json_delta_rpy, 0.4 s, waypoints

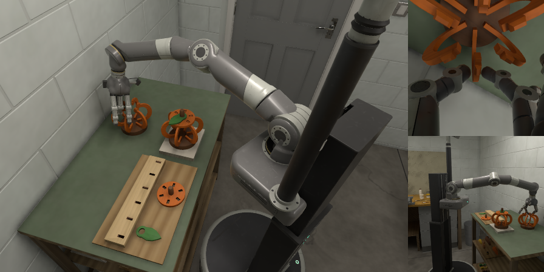R 780 272 134, 0 21 -98, -96 29 7, 16, tips 0 -20 176, 30 102 173, 0 19 178, -30 102 173. Base. Camera -196 623 971, 50 -48 -72, -66 -75 4

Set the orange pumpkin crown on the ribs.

{"arm": {"position": {"x": 0.1, "y": 0.1, "z": 6.0}, "grip": 0.14, "thumb": {"thumb_x": 0.0, "thumb_y": -3.0, "thumb_z": 0.0}, "index": {"index_x": 0.0, "index_y": 21.5, "index_z": -15.3}, "middle": {"middle_x": 0.0, "middle_y": 2.5, "middle_z": 0.0}, "ring": {"ring_x": 0.0, "ring_y": 22.1, "ring_z": -15.6}}, "base": {"forward": 0.2, "left": 0.0, "turn_left": 0.0}}
